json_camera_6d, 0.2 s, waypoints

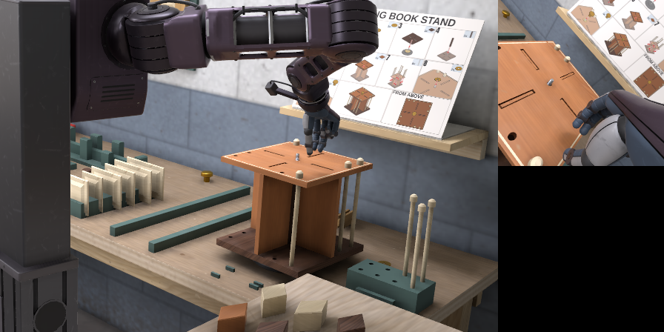R 138 -39 1590, -6 96 27, 49 -21 85, 25, tips 13 20 104, 20 58 105, 5 58 105, -8 34 55, -18 33 50. Base. Camera 696, 6 -96 -27
{"arm": {"position": [0.138, -0.039, 1.590], "rotation": [-0.871, -0.184, 0.456, 0.488, -0.210, 0.847], "gripper": 0.025, "thumb": [0.013, 0.020, 0.104], "index": [0.020, 0.058, 0.105], "middle": [0.005, 0.058, 0.105], "ring": [-0.008, 0.034, 0.055], "little": [-0.018, 0.033, 0.050]}, "base": [0.000, 0.000, 0.000]}

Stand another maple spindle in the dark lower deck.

{"arm": {"position": [0.233, -0.008, 1.579], "rotation": [-0.870, -0.184, 0.457, 0.489, -0.209, 0.847], "gripper": 0.025, "thumb": [0.012, 0.020, 0.104], "index": [0.020, 0.059, 0.105], "middle": [0.005, 0.058, 0.104], "ring": [-0.008, 0.034, 0.054], "little": [-0.018, 0.033, 0.050]}, "base": [0.000, -0.001, 0.000]}
